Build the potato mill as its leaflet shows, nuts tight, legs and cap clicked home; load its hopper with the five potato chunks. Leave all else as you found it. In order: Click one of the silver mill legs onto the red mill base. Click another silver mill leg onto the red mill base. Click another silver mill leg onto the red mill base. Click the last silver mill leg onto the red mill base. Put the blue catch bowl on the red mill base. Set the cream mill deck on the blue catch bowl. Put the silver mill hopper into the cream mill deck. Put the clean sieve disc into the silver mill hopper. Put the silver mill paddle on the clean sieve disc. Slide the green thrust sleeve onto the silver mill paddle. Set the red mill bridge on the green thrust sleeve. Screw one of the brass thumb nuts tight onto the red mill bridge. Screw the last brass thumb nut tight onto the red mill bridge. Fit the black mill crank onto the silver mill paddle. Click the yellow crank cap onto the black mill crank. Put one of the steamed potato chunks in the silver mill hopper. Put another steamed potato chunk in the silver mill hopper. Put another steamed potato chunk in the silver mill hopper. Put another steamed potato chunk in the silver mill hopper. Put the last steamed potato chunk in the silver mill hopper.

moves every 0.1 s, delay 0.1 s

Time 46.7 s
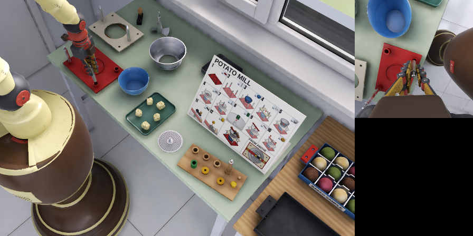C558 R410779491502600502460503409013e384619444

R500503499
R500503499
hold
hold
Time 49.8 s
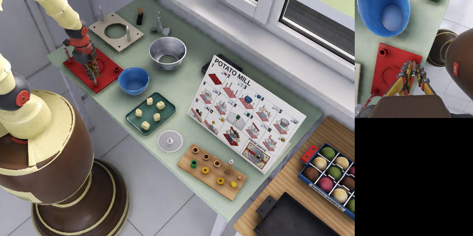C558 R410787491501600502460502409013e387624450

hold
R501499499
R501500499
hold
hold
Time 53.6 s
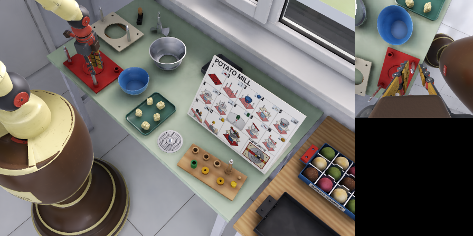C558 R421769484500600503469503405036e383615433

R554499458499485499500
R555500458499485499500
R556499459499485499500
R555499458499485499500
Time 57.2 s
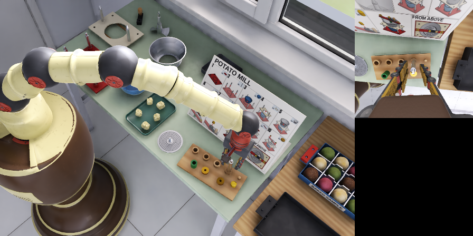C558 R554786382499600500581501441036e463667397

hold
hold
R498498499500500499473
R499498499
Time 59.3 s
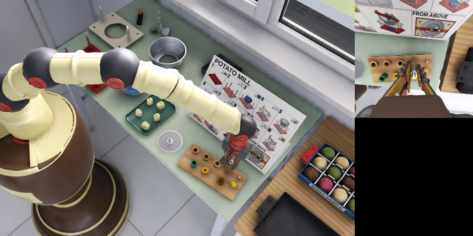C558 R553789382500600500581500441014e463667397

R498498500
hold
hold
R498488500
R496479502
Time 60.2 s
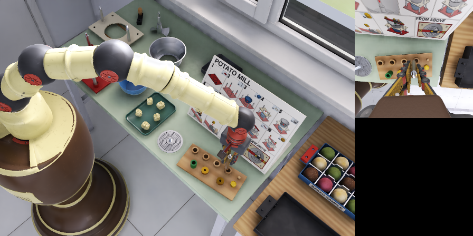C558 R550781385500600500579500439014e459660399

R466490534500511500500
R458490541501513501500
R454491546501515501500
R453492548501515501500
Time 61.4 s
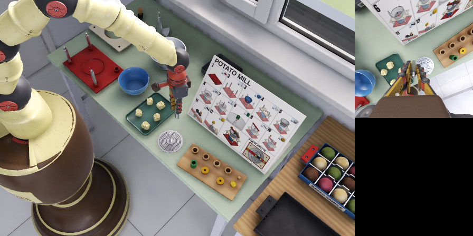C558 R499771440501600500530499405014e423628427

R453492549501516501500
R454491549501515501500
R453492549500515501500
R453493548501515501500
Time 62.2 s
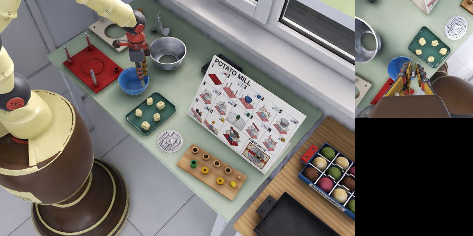C558 R462767480501600499487499401014e402621441

R453498550501515501500
R454499549501515501500
R456503547501515501500
R460509542501513501500
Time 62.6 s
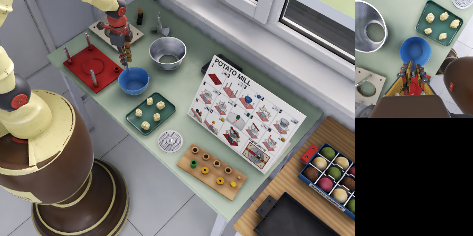C558 R444768500501600499466499406014e396622449

R469518533501510501500
R479524523501507501500
R489526512501505501500
R495521505
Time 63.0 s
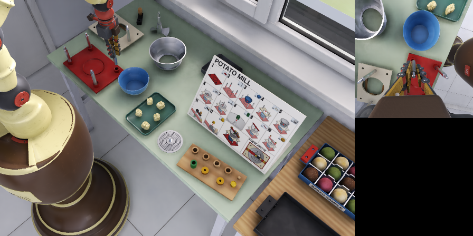C558 R432776513500600499454499411014e396627458

R499512500
hold
hold
R500499499
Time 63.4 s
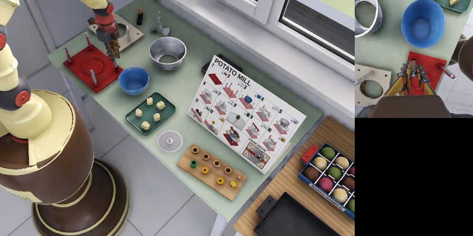C558 R432780513500600500453500412014e397628460

hold
hold
hold
R501499499
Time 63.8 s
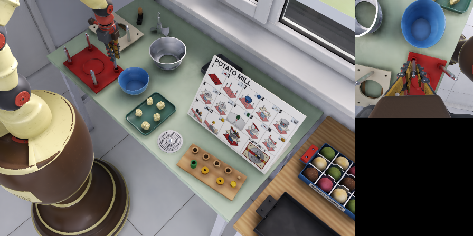C558 R432780514500600500453500412014e397628460

hold
hold
hold
R500501499
R500503499
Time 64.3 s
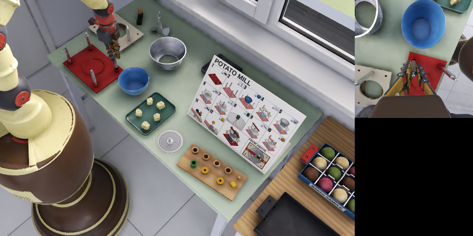C558 R432781514500600500453500412014e397629460

R500506498
R500507499
R500508499501500499500
R500508500
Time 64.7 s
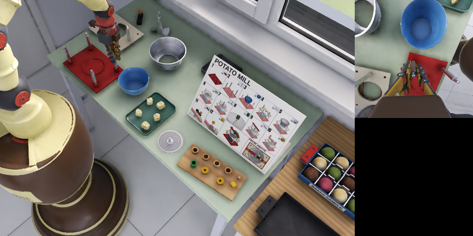C558 R432784513500600500453499412014e399630462

R500508499
R500508499
hold
R500501499
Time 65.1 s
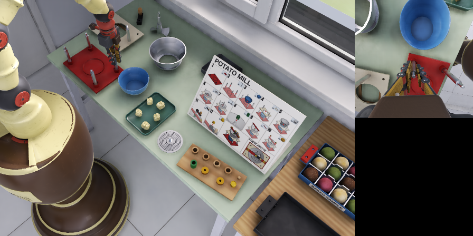C558 R432787513500600500453500412014e400632464

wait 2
R500499500
R500499500500500500514
R500499500500500500511
hold
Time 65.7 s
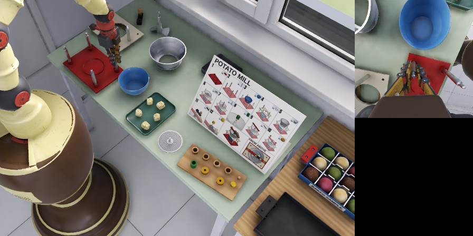C558 R432788513500600500453500412013e400632464

hold
R500498499
hold
hold
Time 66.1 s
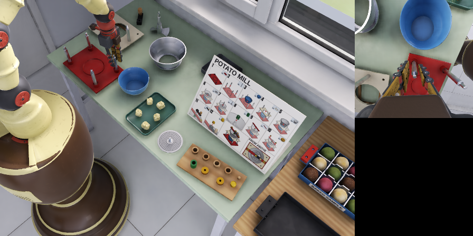C558 R433788514500600500453500412025e400632464

hold
hold
R500489499
R500478499500500500511
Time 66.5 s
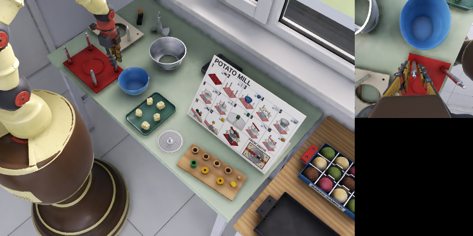C558 R432787513500600500453500412025e399631463

R500464498
R500459496
R502464490501500500500
R505475482502501499500
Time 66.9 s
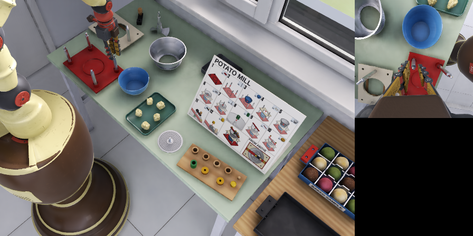C558 R433772512501600501453501412028e394624454

R510486469504502498500
R513494458506502497500
R515507448507503497500
R516518446507503496500
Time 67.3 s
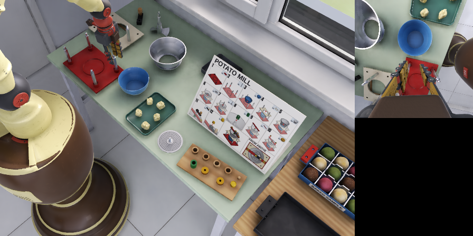C558 R437770497504600509451510414036e391619442

R516526448506503496500
R514527455505503496500
R510523466503502496500
R506515476502501497500
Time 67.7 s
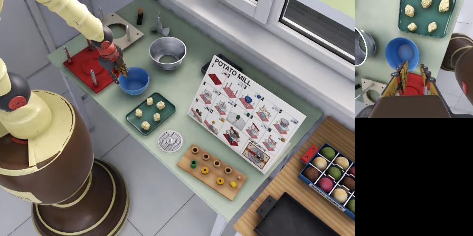C558 R443780480509598516448518417036e394621436

R503507487
hold
hold
hold
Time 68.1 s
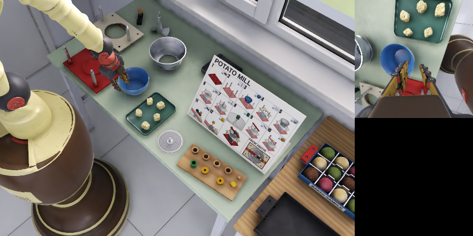C558 R444783475510598517448520417036e395624434

hold
R502507500500501500500
R505514501
R505521502
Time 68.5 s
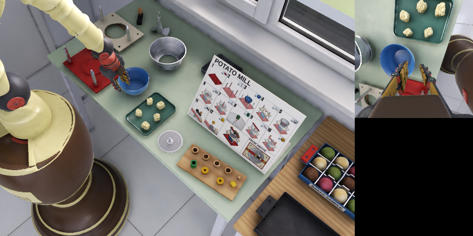C558 R445786476510598517447520417036e398626436

R504520503
R501521502e514515511
R501517503e512514510
R500511501
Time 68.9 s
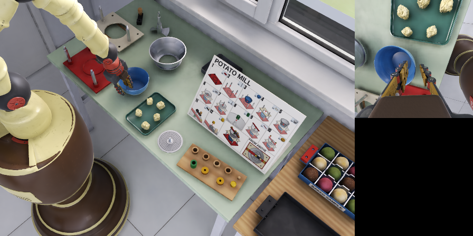C558 R446794477510598517447520417036e402631439

hold
hold
R498499499500500499464
hold
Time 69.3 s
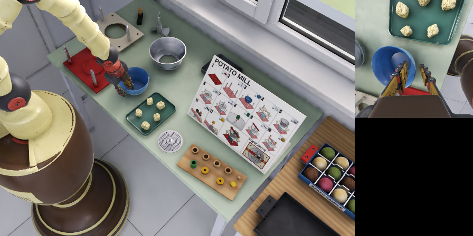C558 R446796477511598517447520417036e403633440

R499499500500500500500
hold
hold
hold
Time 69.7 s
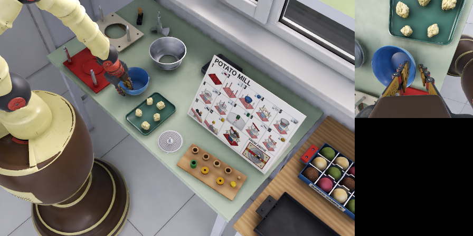C558 R446796477511598517447520417023e403633440

hold
hold
hold
hold
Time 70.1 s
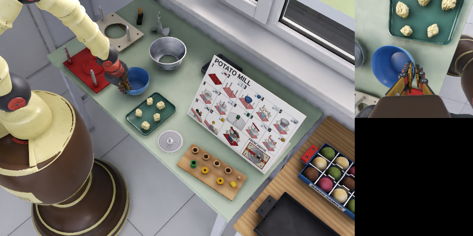C558 R446796477511598517447520417007e403633440

hold
hold
hold
hold
R499488499
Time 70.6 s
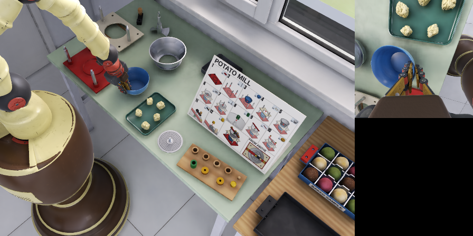C558 R446796477511598517447520417007e404633440

R498476500
R496459502
R490447505
R483438509
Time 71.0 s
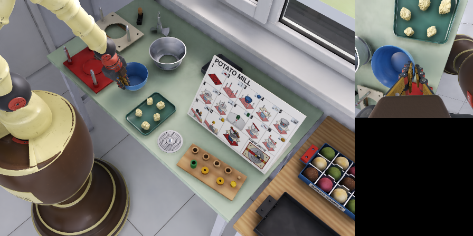C558 R445782478511598517447520417007e397622437

R477437512500499500500
R474443514
R474453514
R470470517500499501500
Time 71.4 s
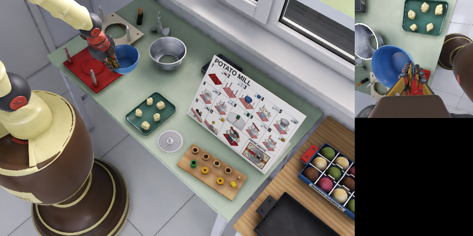C558 R435760483512598517448520417007e379611426

R464485520
R453495525500498501500
R446499530501498501500
R445507530501498501500
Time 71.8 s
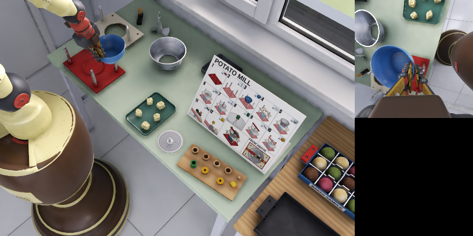C558 R418756494512598516450520416007e373610424

R450517526
R460530520
R470540516502498501500
R477548511
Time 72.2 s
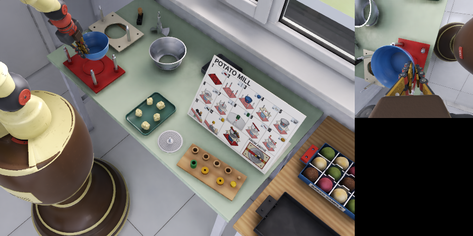C558 R401768503511598516451519415007e374614436

R481548509
R487540505501500501500
R494528502
R499514499
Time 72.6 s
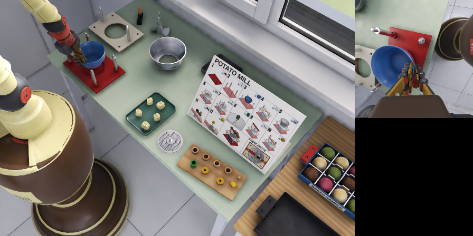C558 R396784506510598516452519415007e377623451

hold
hold
hold
hold
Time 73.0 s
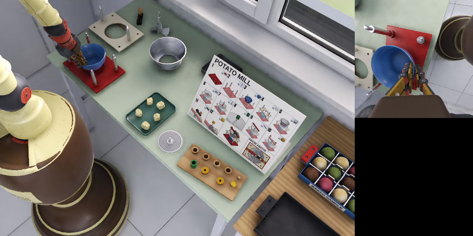C558 R396786506510598517452520415007e377624451

hold
hold
R502498499
hold
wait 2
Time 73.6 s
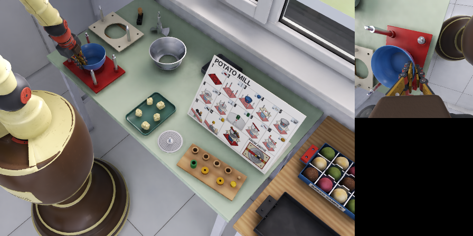C558 R396786506510598517452520415007e377624452

R498503499501500502500
R498508498501500503500
R500513498
R501512499501500501500
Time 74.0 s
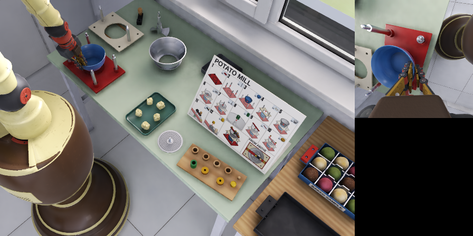C558 R395788506508598517451519415007e379624455

R500507498
hold
hold
hold
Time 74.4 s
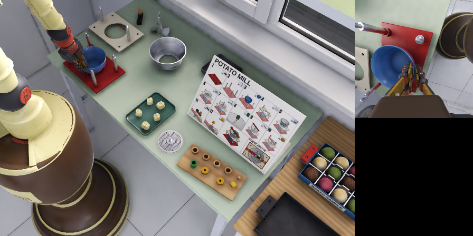C558 R395791506507598518451519415007e380626458

hold
R501499499500500500515
hold
hold
R500499499
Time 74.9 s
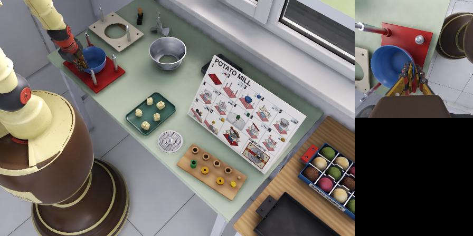C558 R396791506507598518451519415007e380626458

hold
hold
hold
hold
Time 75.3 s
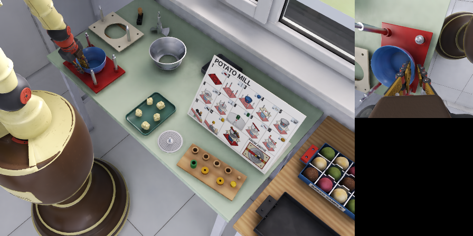C558 R396791506507598518451519415022e380626458

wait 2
R500489497
R499478496500499500518
R499468498500498500500
R499465503500496501500
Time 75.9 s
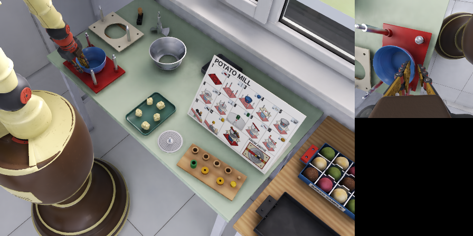C558 R395786505507598518452519415022e378621453

R501469519499491501500
R504475535497485501500
R507478553496480501500
R508477561496476501500
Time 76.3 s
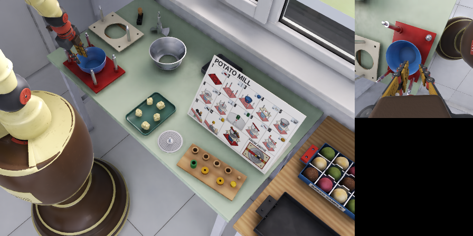C558 R396775514504599517465517408039e378617453

R508479565497474501500
R507483566497473500500
R508488567497473500500
R508493568497473499500
